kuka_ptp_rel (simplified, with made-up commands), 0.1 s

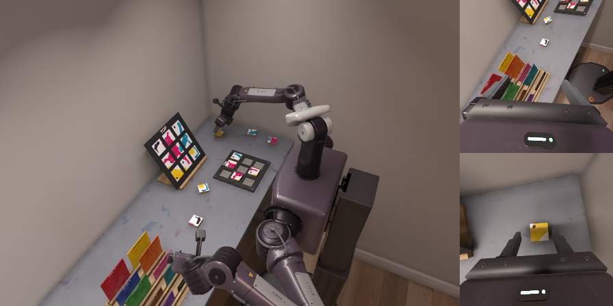R joints 104 58 -119 67 -52 7 -72, 644 -481 60, 42 -3 -91, -9 -100 -1, 64. L joints 86 137 -51 138 -65 52 -132, 285 351 287, 49 -47 -73, -86 -40 -32, 110. Torso joints 704. Base. Camera -65 734 1180, 34 -65 -68, -89 -45 -3

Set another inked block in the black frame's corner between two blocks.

R: PTP_REL {A1 -0.44, A2 -0.39, A3 -0.04, A4 -0.69, A5 0.28, A6 0.16, A7 -0.01}
